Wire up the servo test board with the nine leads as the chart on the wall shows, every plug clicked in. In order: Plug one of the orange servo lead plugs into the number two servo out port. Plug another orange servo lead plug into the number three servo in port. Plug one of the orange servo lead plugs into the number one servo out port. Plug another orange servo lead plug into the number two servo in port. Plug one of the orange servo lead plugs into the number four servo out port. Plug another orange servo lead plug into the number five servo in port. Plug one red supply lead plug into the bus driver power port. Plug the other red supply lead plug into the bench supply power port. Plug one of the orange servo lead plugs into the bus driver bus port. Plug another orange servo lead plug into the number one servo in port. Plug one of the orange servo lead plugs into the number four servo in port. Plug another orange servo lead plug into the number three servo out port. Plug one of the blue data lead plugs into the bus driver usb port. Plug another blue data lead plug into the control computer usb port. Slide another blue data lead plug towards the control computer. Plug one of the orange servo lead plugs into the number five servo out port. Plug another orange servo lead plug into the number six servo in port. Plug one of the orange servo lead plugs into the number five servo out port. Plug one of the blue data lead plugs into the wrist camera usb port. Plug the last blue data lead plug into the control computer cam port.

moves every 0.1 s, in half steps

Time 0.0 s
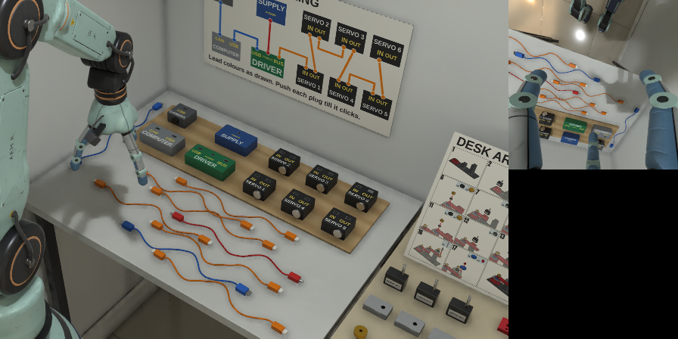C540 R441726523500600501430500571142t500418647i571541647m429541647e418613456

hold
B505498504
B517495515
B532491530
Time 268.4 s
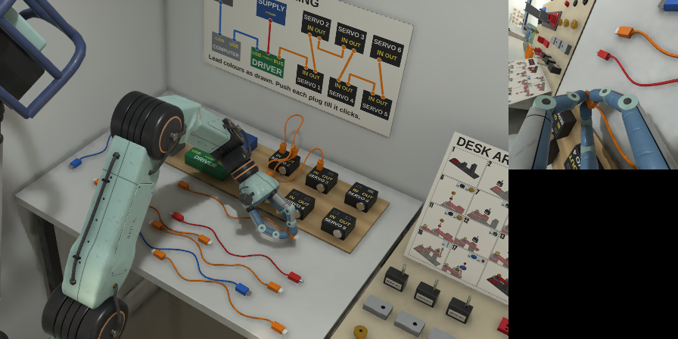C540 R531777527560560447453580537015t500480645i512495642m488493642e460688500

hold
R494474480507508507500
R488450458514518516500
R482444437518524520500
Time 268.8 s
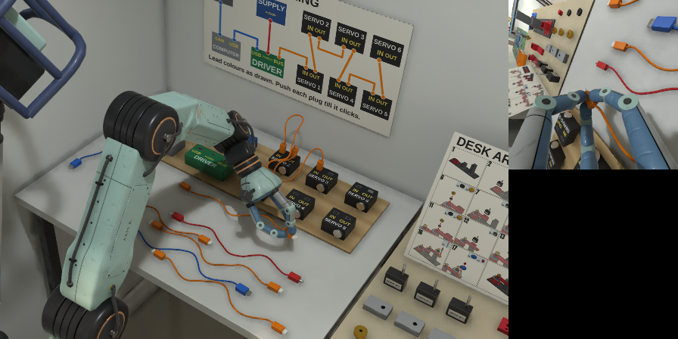C540 R529771521551568447451574547015t500480645i512495642m488493642e459684494

R479454426518526520500
R476460420519526519500
R476464417522526518500
R474466416522526518500
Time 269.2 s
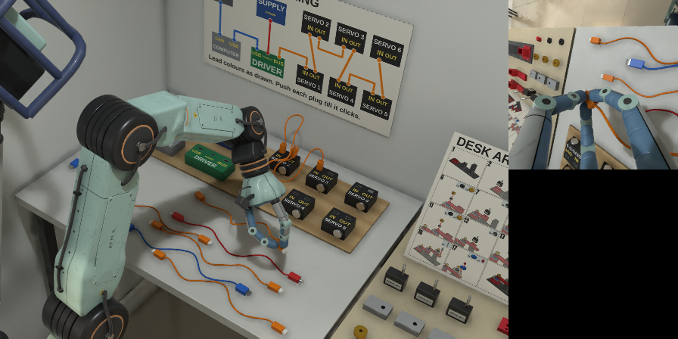C540 R523763503531582451453558567015t500480645i512495642m488493642e451677479

R475468414523526516500
R477470415524526515500
R477468415524526515500
R476466417523526512500
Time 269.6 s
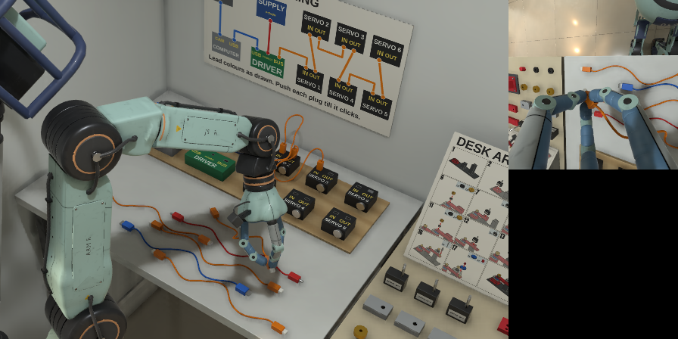C540 R517756485514592464462539584015t500480645i512495642m488493642e439673468

R480464425523526512500
R500466474526526511500
R522474530525526508500
R533488565524524507500
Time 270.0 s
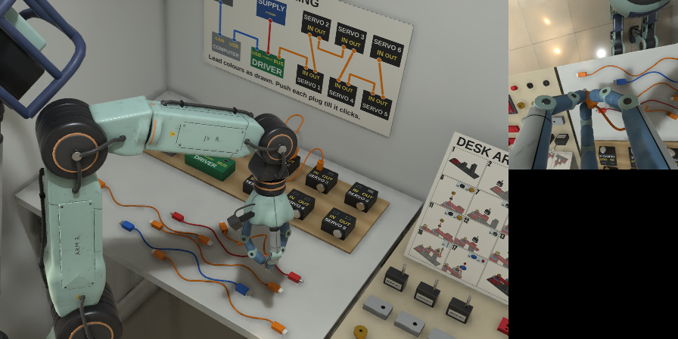C540 R518750484502598481477519595015t500480645i512495642m488493642e435673469

R534498579526526507500
R533504584527526505500
R533508584528526503500
R533510584529524502500
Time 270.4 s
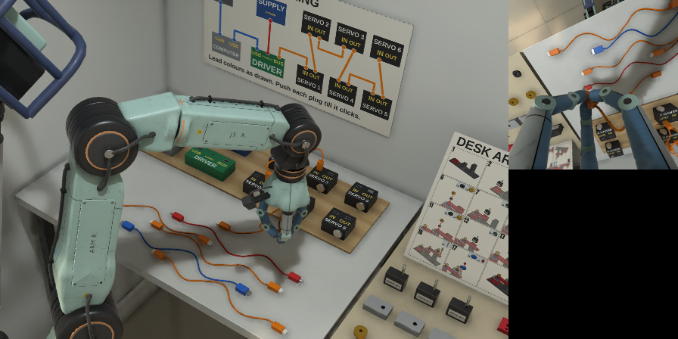C540 R525751502497600501495499600015t500480645i512495642m488493642e446674473

R532512585531524500500
R532512585530526497500
R532514585528526496500
R531516584528526496500
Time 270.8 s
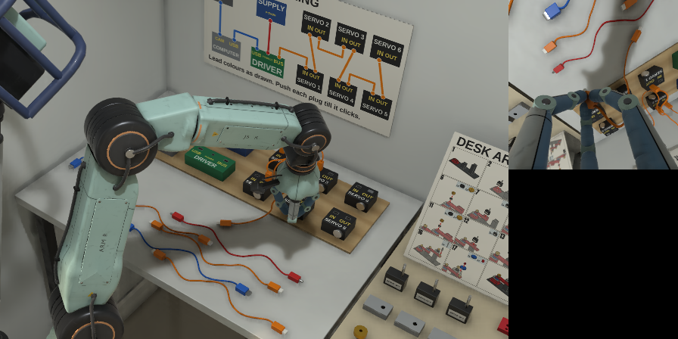C540 R532753521501598522514478597015t500480645i512495642m488493642e453676475

R530518582529526494500
R529520583530526493500
R529524583530526490500
R527528582528524489500
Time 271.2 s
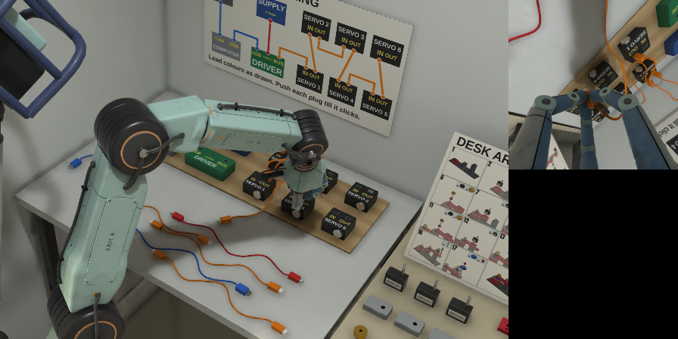C540 R539757540512591541529458586015t500480645i512495642m488493642e457678478

R526532579528524489500
R525538574526524488500
R521540562521522489500
R512536542512514491500
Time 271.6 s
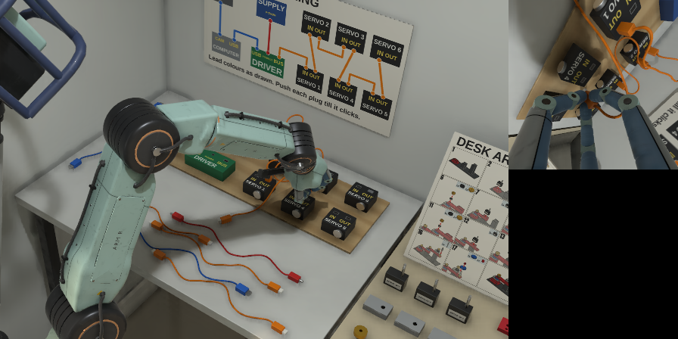C540 R545765555526582552538442572015t500480645i512495642m488493642e460680481

R504532521
R500518507
hold
R499502502502500501500
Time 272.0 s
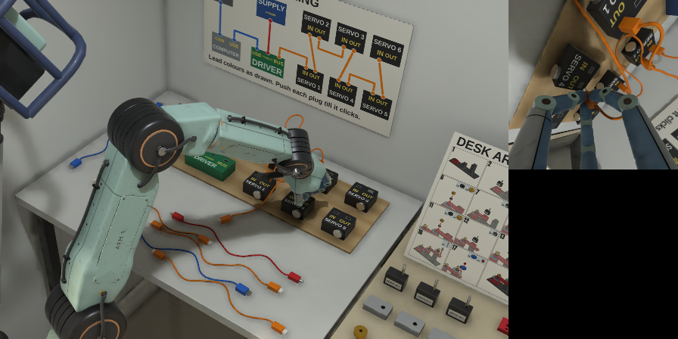C540 R545768556527580553538441571015t500480645i512495642m488493642e462681483

hold
hold
R494508499499504490500
R491512499498508485500
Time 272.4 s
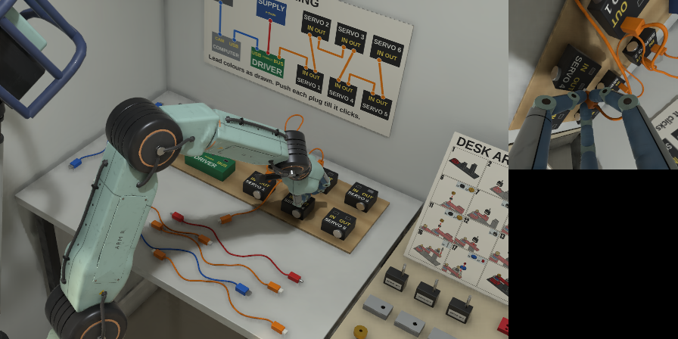C540 R545769556531579552537439570015t500480645i512495642m488493642e461680483

R493510500500508488500
R498510499500504496500
R500510500
R499510502
